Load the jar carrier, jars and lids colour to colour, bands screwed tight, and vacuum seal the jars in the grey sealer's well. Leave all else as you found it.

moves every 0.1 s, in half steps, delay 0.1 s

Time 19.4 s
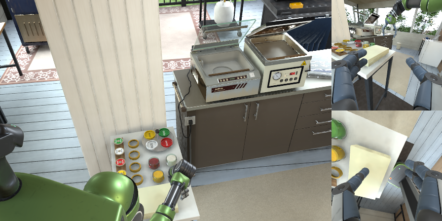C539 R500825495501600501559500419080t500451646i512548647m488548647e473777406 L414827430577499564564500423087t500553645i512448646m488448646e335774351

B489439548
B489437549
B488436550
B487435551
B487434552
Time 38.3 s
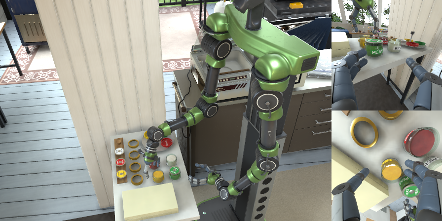C539 R458847546501600501547498588079t500451646i512548647m488547647e541782602 L524858550409500542542500591087t500553645i512448646m488448646e606782504

R387514491498488502500
R417516493
R452520497500494500500
R480518499
R492512500
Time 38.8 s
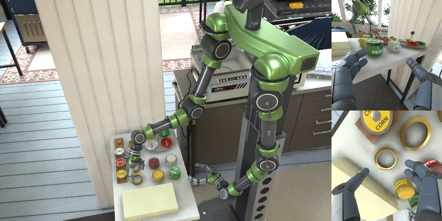C539 R441851544501600501541499591079t500451646i512548647m488547647e526777596 L524858550409500542542500591087t500553645i512448646m488448646e606782504

hold
hold
hold
hold
R502512502
R502524502
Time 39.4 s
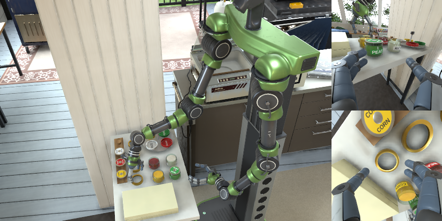C539 R441851544501600501541499591079t500451646i512548647m488547647e524777595 L524858550409500542542500591087t500553645i512448646m488448646e606782504

R502542502498500502500
R502554502
R502550502
R500536502
R500520502
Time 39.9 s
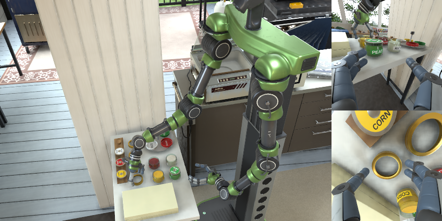C539 R441861545500600500541500591079t500451646i512548647m488547647e522776595 L524858550409500542542500591087t500553645i512448646m488448646e606782504

hold
hold
hold
Rt500504500i500496500m500496500
Rm500495500
Rt500505500i500495500
